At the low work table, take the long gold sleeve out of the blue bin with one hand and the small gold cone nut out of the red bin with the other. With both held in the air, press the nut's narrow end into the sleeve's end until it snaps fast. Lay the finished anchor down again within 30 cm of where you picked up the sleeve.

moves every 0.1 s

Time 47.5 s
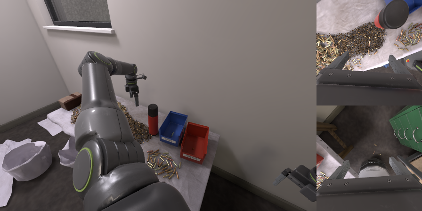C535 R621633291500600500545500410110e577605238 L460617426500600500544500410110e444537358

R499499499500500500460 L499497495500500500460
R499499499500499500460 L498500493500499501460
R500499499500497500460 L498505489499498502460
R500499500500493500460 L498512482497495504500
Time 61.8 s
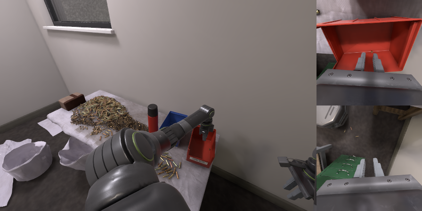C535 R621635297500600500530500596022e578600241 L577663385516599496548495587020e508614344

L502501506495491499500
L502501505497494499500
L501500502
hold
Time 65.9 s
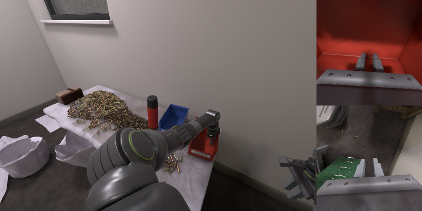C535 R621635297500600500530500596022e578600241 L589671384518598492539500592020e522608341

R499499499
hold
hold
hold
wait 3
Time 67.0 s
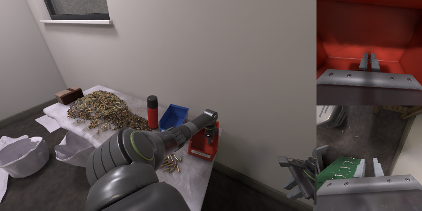C535 R621635297500600500530500596022e578600241 L583670382518598493539500592008e516612341

L474499493500500501500
L475499494500500501500
L478499494
L483500496500500501500
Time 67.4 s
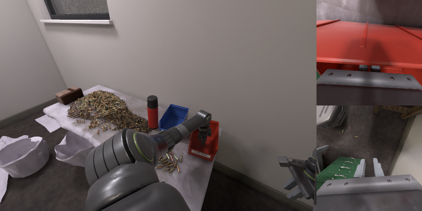C535 R621635297500600500530500596022e578600241 L573670380516598493539500592008e505618341

L489501497
L495501498
L498501499
hold
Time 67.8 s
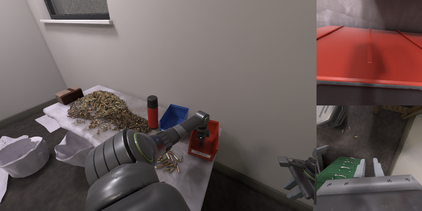C535 R621635297500600500530500596022e578600241 L571671380516598493539500592008e502619341

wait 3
L500499498500500500514
hold
L499499499
hold
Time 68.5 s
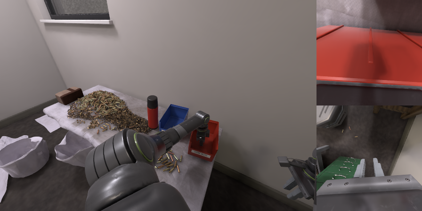C535 R621635297500600500530500596022e578600241 L571671380516598493539500592008e502619341

hold
hold
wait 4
R499497499 L500497499
R499491499e502489500 L500490499e503491500
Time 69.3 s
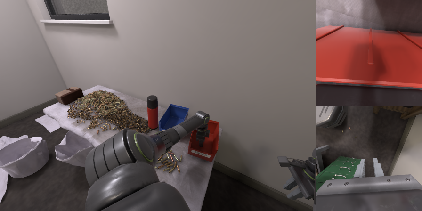C535 R621634297500600500530500596022e578600241 L571671380516598493539500592022e502619341

R500482498e502480500 L500481499e503482500
R499475498e502475500 L499475499e502478500
R499474498e503475501 L499474499e502478501
R499478499e502477501 L499477499e503479500
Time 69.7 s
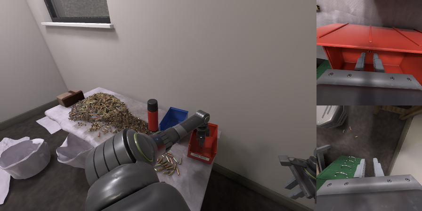C535 R621633297500600500530500596022e579599241 L571669380516598493539500592022e502619342

R500480498e502478500 L500479499e503480500
R499481498e502478500 L500481499e503480499
R499486498e501479500 L500486499e504481498
hold
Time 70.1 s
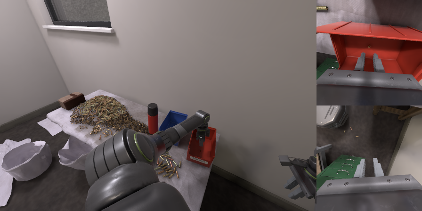C535 R621634297500600500530500596022e578600241 L571670380516598493539500592022e502619341

hold
hold
hold
L499497499
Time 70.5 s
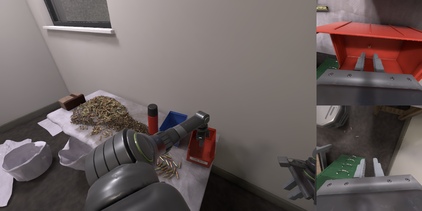C535 R621635297500600500530500596022e578600240 L571671380516598493539500592022e502619341

L499496498501500500500
L498493498502502500500
L496490498502504501500
L495489499504507502500
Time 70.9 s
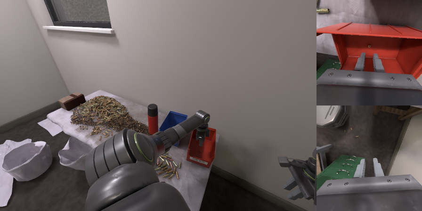C535 R621635297500600500530500596022e578600240 L570669380515599494542499591022e501619341

L495489499507511503500
L495489498508513503500
L495490498509514503500
L494491499509515504500
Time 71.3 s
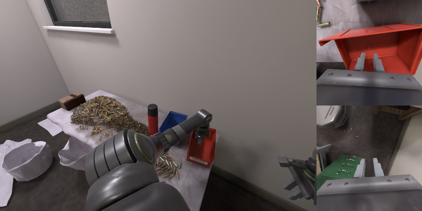C535 R621635297500600500530500596022e578600241 L568664380511599504559491581022e500620340

L494492499509515504500
L494492499509514504500
L494492499509514504500
L494492499509514504500
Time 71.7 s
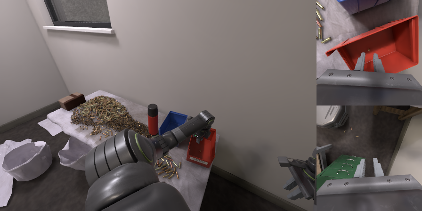C535 R621635297500600500530500596022e578600241 L566661380507599516576485564022e498623338

L494492498509514503500
L494493498509514503500
L493494498509515504500
L493493498509515504500
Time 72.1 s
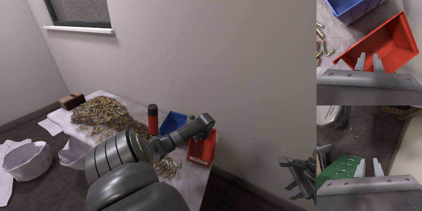C535 R621635297500600500530500596022e578600241 L563659379507596528589482543022e495626335

R500499499 L493494498509514504500
L493494498509514503500
L493495498509514503500
L493495498509514504500
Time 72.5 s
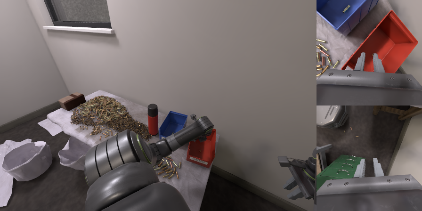C535 R621635297500600500530500596022e578600241 L560656379509592539596482520022e490629332

L493495497509514504500
L493495497509514504500
L492496497509515504500
L492496496509515503500
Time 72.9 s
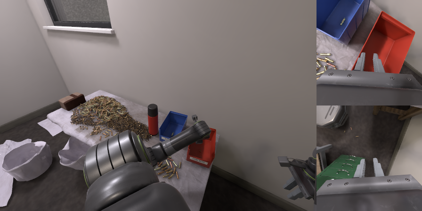C535 R621635297500600500530500596022e578600241 L557655378513586549599488495022e484632328

L492496496509514503500
L492497496509514504500
L492498496508514504500
L491498496508513503500
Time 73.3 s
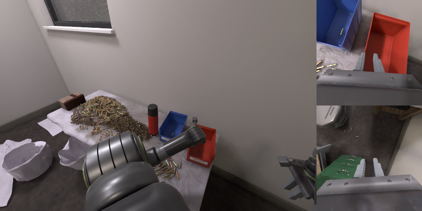C535 R621635297500600500530500596022e578600241 L554654376520580556596495472022e477634325

L490498495507511502500
L489499494504507501500
L491499495502503501500
L495499497
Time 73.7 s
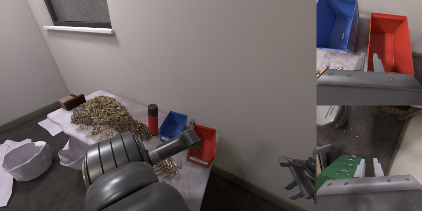C535 R621635297500600500530500596022e579600241 L550654375525577559592500461022e469635322

L498500499501501500500
hold
L500499499500500500500
L500499499
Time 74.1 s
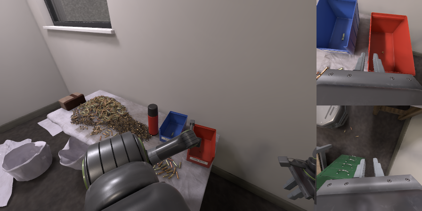C535 R621635297500600500530500596022e579600241 L549654375526576559592500460022e469635322

L501504501
L501510504
L503517507
L504521508
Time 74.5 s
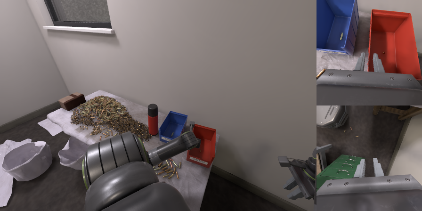C535 R621635297500600500530500596022e579600241 L550660377525577559592500460022e469635321

L504521509
L504519509
L503514507
L501508504
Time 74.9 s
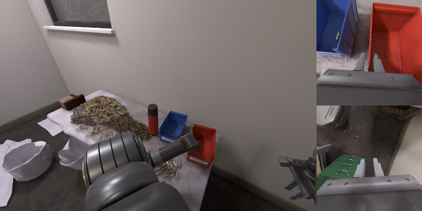C535 R621635297500600500530500596022e579600241 L552668381525577559592500460022e471636320

L500502501
hold
L500499499500500500478
hold
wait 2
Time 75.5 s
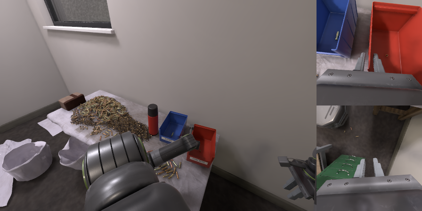C535 R621635297500600500530500596022e579600241 L552669381526577559592500460016e471636320

hold
hold
hold
hold
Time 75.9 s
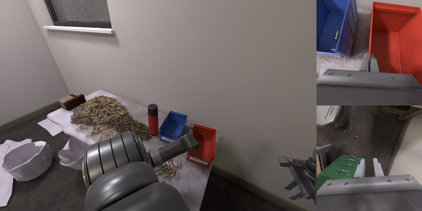C535 R621635297500600500530500596022e579600241 L552668381526577559592499460003e471636320

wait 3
L500500499
hold
hold
R499499499500498500500 L500495500
R499499499500495500500 L500489500
R499499499500491500500 L500479499501500500500
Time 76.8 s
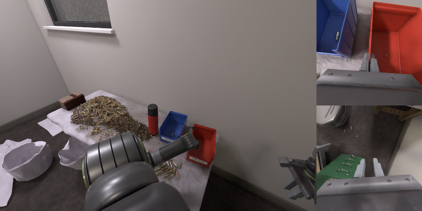C535 R621635297500600500526500597022e579600241 L552667381525577559592501460003e471636321

R499499498500487500500 L502469498
R499498498500485500500 L504462496502500496500
R500499498500484500500 L507463493
R500499499501484500500 L511474489501502497500
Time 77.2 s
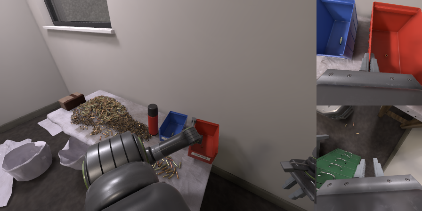C535 R621634297500600500504500600022e579599241 L553653380526576559592499460003e473633325

R500499499501486500500 L515486486501504497500
R500499498500490500500 L517495485501506498500
R499499498500494500500 L518498483501508499500
L523500478500511498500
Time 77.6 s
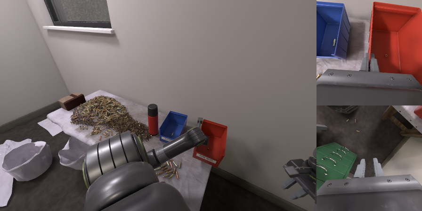C535 R621634297499600500488500599022e579599241 L561651374532576557588499452003e478636322

R499499499 L529500472500513497500
L534500467501515497500
L536500465501517498500
L535499464500517498500
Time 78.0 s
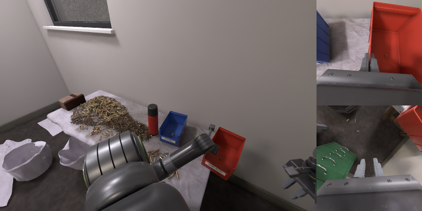C535 R621634297499600500488500599022e579599241 L575652360545576548574498433003e487640311

L533498465500517498500
L529498468500515498500
L526497471500512499500
L524496471500509499500
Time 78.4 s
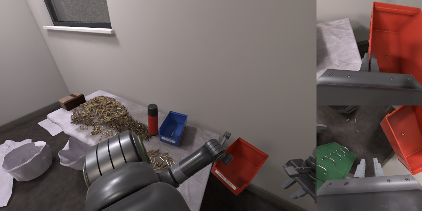C535 R621634297499600500488500599022e579599241 L588652347554576536557499418003e497641302

L524496472500507498500
L521497474499508497500
L519496476499510497500
L519495475500513498500
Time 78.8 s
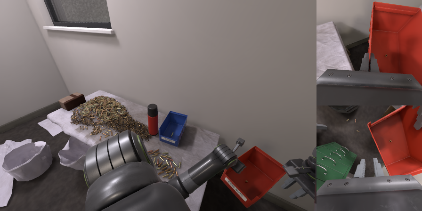C535 R621634298499600500488500599022e578599241 L598652336560575528545498411003e504641294

L521494471500515499500
L522494469499516499500
L521493470499515498500
L517494474500513498500
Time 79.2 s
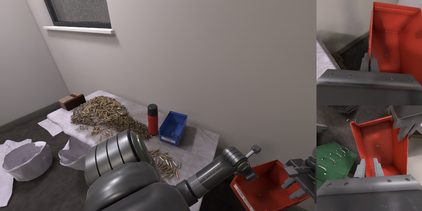C535 R621635298499600500488500599022e578599241 L608650323564575513523498403003e511640290

L514494479500510498500
L509495484499506499500
L506495489499503499500
L503496494
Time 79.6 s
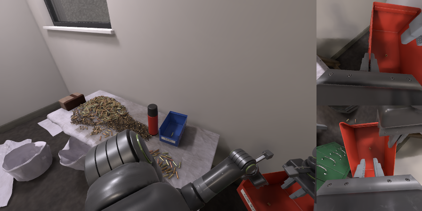C535 R621634298499600500488500599022e578599241 L612649316565575507512499401003e515638288

hold
L499498499
hold
R499500498
R499506498500500499500
R499514499
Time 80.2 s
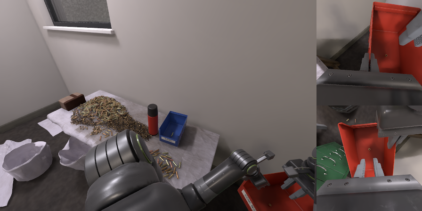C535 R621636298500600500488500599022e578600241 L613649316565575507512498401003e515638287

R499527499501500499500
R499538499
R499546498
R500545499
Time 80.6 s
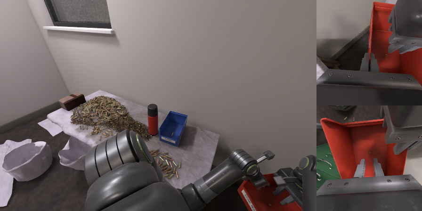C535 R621652298501600501488499599022e576604239 L613649316565575507512498401003e515638287

R500536499 L500498499498500499500
R499525499
R499517498
R499511498 L499497498
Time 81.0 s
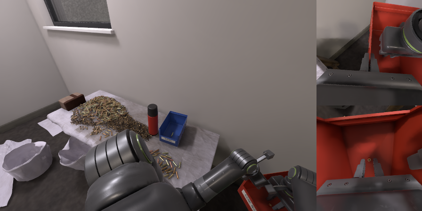C535 R621665298501600501488499599022e576604239 L613649316565576506512497401003e515638288

R499505498 L499497498
hold
hold
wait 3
R498498499
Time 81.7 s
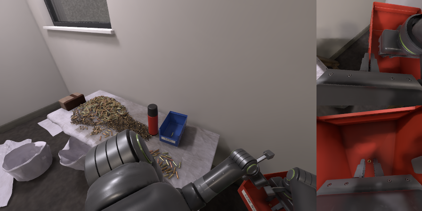C535 R621667298501600501488499599022e576604239 L613649316565576506512497401003e515638288

hold
hold
hold
R499499498
R500501498
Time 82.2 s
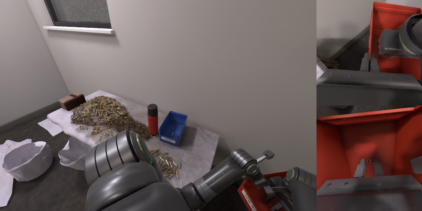C535 R621667298501600501488499599022e576604239 L613649316565576506512497401003e515638288

R500502498
hold
R499499498
R499499498500500499478
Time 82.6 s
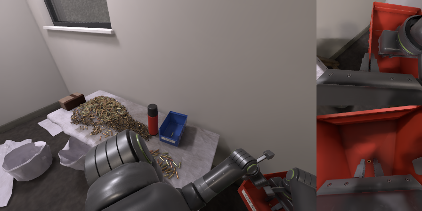C535 R622667298501600501488499599022e577604239 L613649316565576506512497401003e515638288

hold
hold
R499499498
hold
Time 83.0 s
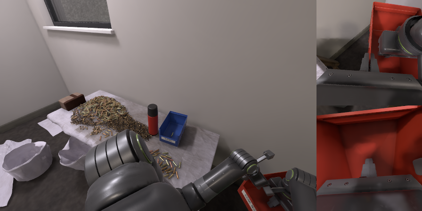C535 R622668298502600501488500599000e576604239 L613649316565576506512497401003e515638288

hold
hold
hold
hold
hold
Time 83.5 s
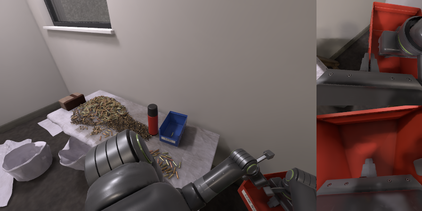C535 R622668298502600501488500599000e576604239 L613649316565576506512497401003e515638288

R500492499500500500522
R502486499
R505480499
R505477499
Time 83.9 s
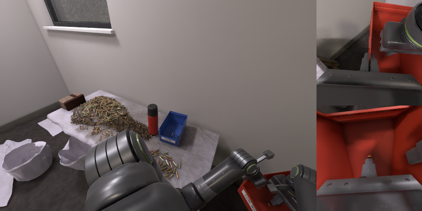C535 R623662298501600501488500599000e577603239 L613649316565576506512497401003e515638288

R504483500500502500500
R501492499500506500500
R500497499501511500500
R499498499501514500500
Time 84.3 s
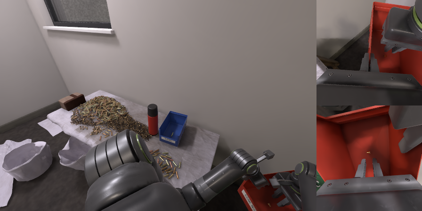C535 R624658298502600501500499600022e579601239 L613649316565576506512497401003e515638288

R499498498500516500500
R499498499500518500500
R499497499501518500500
R499497499501518500500
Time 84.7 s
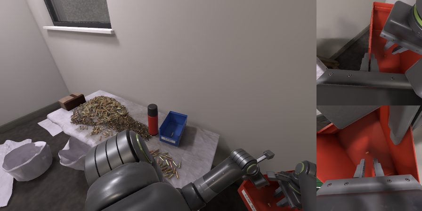C535 R624658299502600501527498596022e579601239 L613649316565576506512497401003e515638288

R499498499500518500500
R500498499500517500500
R500497499501517500500
R500497498501518500500
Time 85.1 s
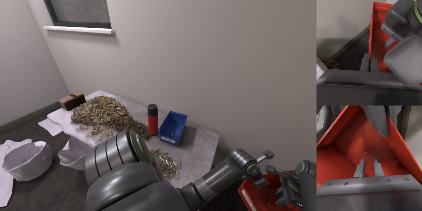C535 R625657299502600501552498585022e579601240 L613649316565576506512497401003e515638288

R499498498500518501500
R499498499500518501500
R499497499500517500500
R499498498500517500500
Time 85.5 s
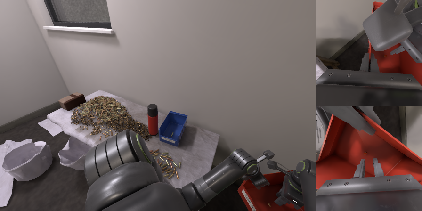C535 R625657299501600501573499568022e579600240 L613649316565576506512497401003e515638288

R499498499501518500500
R500497499501518500500
R499498499500518500500
R499498499500518500500
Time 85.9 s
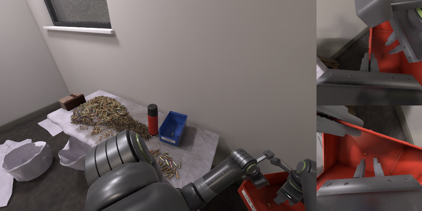C535 R625657299501600501589498545022e580599240 L613649316565576506512497401003e515638288

R499498499500517500500
R499497498501517500500
R499497498501516500500
R499498499500514500500
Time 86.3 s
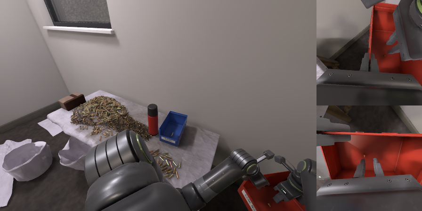C535 R625656299501600501598498521022e580599240 L613649316565576506512497401003e515638288

R500498499500511500500
R500497499500507500500
hold
hold
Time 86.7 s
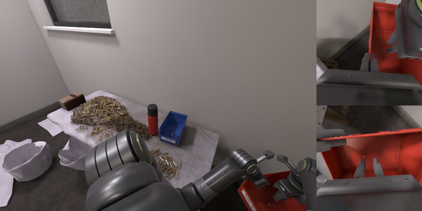C535 R626656300501600501599498512022e580598241 L613649316565576506512497401003e515638288

R498499498
hold
R498500498
R496504499501500500500
R492509500502499500500
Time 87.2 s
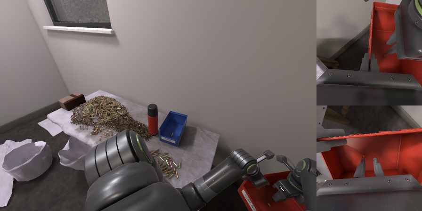C535 R625657300501600501599499512022e580599240 L613649316565576506512497401003e515638288

R489516500503499500500
R488522500503499500500
R491522500502499500500
R495519499
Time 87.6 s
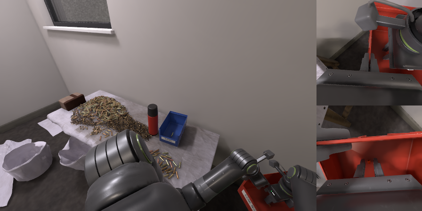C535 R621666301501600505599498514022e576604239 L613649316565576506512497401003e515638288

R498513498
R499506498
hold
hold
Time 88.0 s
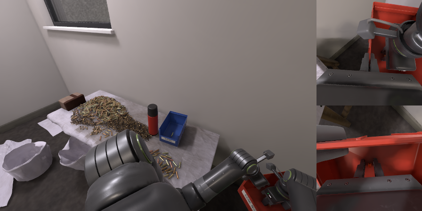C535 R621670301501600505599498514022e577603239 L613649316565576506512497401003e515638288

hold
hold
R499500499
hold
hold
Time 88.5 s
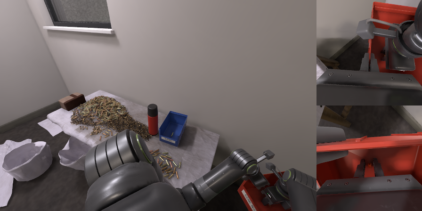C535 R621670301501600505599498514022e577602240 L613649316565576506512498401003e515638288

hold
R499499498500500500478
hold
hold
hold
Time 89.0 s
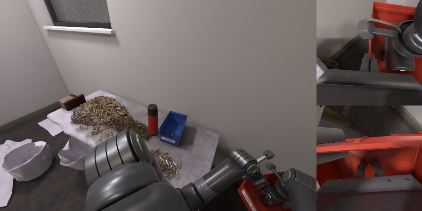C535 R621670301501600505599499514022e577602240 L613649316565576506512498401003e515638288

hold
hold
hold
hold
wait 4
